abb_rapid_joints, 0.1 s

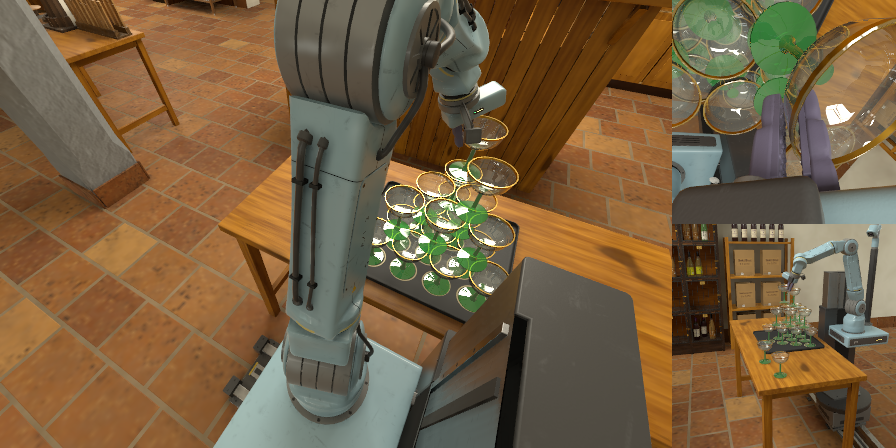R joints 73 9 -21 104 -34 62 -51, -3 -462 366, -30 -25 -92, -70 -60 40, 9. Torso joints 463. Base. Camera -23 117 706, 31 -57 -76, -88 -48 0
MoveAbsJ [72.7,9.2,-20.5,103.7,-34.2,62.1,-50.9], vmax, fine, tool0;
g_MoveTo 8.6;
Set_torso [463.1];
Set_base [0.0,0.0,0.0];

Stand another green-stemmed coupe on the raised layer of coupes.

MoveAbsJ [76.2,9.2,-16.3,104.3,-35.2,61.4,-49.1], vmax, fine, tool0;
g_MoveTo 0.0;
Set_torso [462.2];
Set_base [-0.1,0.0,0.0];
